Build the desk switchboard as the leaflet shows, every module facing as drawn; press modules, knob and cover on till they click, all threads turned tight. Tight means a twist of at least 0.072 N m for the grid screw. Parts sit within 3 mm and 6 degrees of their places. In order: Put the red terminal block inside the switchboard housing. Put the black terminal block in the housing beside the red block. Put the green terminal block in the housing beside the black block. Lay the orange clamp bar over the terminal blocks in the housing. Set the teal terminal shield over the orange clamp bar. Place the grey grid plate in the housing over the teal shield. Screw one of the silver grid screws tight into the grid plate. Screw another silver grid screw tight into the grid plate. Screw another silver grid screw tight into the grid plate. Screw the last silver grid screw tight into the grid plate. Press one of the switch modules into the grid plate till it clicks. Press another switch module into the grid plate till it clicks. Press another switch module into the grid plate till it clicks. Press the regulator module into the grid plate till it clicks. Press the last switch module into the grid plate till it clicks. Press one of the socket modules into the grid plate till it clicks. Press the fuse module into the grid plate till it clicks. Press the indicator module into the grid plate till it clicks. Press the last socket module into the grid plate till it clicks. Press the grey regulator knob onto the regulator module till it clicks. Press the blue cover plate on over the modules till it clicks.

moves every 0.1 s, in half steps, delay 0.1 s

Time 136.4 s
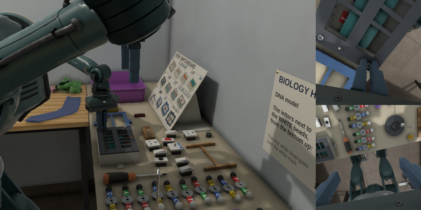C520 R488548420500600500523500403110e493504346 L452629519499600500412500453008e387548546

L500500500499616498500
L500500500499616498500
L500500500500618500500
L500500500500618500500
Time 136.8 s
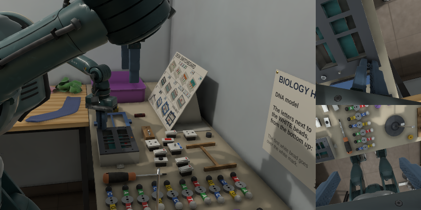C520 R488548420500600500523500403110e493504346 L452629519500600500408500539008e387548546

L500500500499618498500
L500500500499618498500
L500500500499616498500
L500500500500608500500
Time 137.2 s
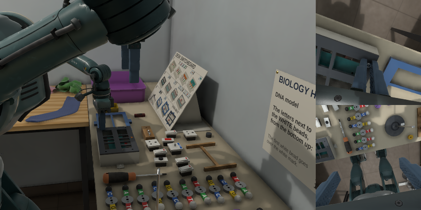C520 R488548420500600500523500403110e493504346 L452629519500600500474500597008e387548546

L500500500500568500500
L500500500500524500500
hold
hold
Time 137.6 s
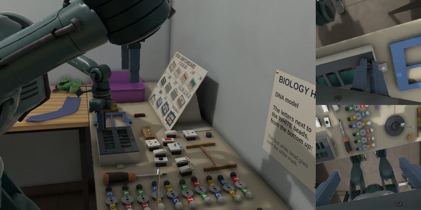C520 R488548420500600500523500403110e493504346 L452629519499600500526500597008e387548546

L500500500500500500510
L500500500500500500507
hold
hold
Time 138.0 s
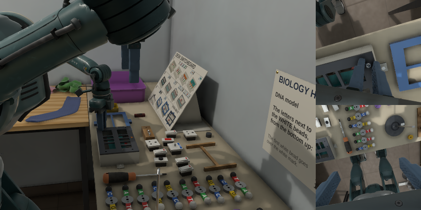C520 R488548420500600500523500403110e493504346 L452629519499600500526500597015e387548546

L500500500500492500500
L500500500500450500500
L500500500500406500500
L500500500500386500500
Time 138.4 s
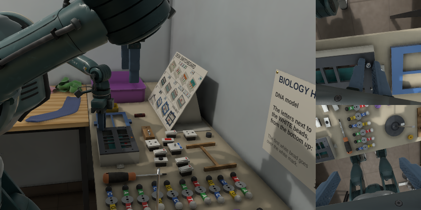C520 R488548420500600500523500403110e493504346 L452629519500600500500500600015e387548546

L500500500501382502500
L500500500501382502500
L500500500500382500500
L500500500500384500500
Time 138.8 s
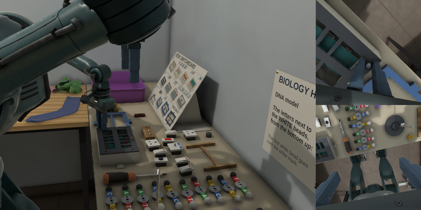C520 R488548420500600500523500403110e493504346 L452629519500600500422499562015e387548546

L500500500500384500500e504496501
L500500500501382502500
L500498500500382500500
L498500499500382500500
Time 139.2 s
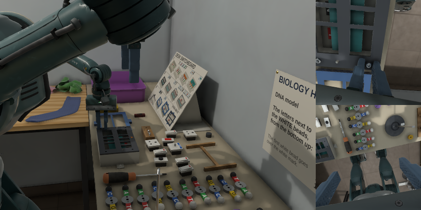C520 R488548420500600500523500403110e493504346 L452629519499600501402499478015e387548546

L500500500500382500500
L500500500498382501500
L500500500499382502500
L500500500501384502500
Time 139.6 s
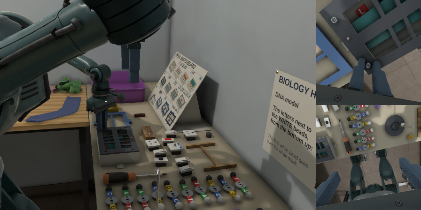C520 R488548420500600500523500403110e493504346 L452629519499600500457500410015e387548546

L500500500501384502500
L500500500500382500500
L500500500500382500500
L500500500501382502500
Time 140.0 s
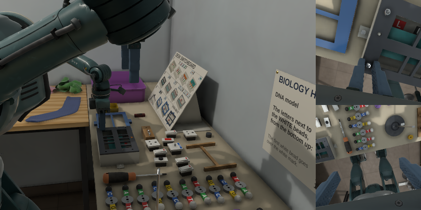C520 R488548420500600500523500403110e493504346 L452629519499600500543500410015e387548546

L500500500501382502500
L500502500500382500500
L500500500500384500500
L500500500501384502500
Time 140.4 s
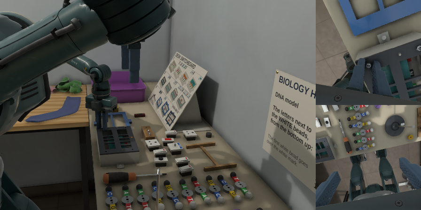C520 R488548420500600500523500403110e493504346 L452629519500600500597500477015e387548546

L500500500501382502500
L500500500500382500500
L500500500500390500500
L500500500500432500500
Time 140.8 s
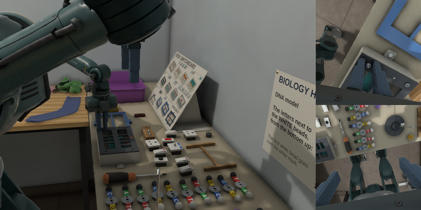C520 R488548420500600500523500403110e493504346 L452629519500600500579500561015e387548546

hold
hold
L500500500500500500500
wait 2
L500500500500500500485
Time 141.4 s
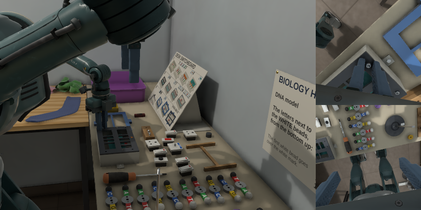C520 R488548420500600500523500403110e493504346 L452629519500600500565500576015e387548546

hold
hold
hold
L500500500498508501500
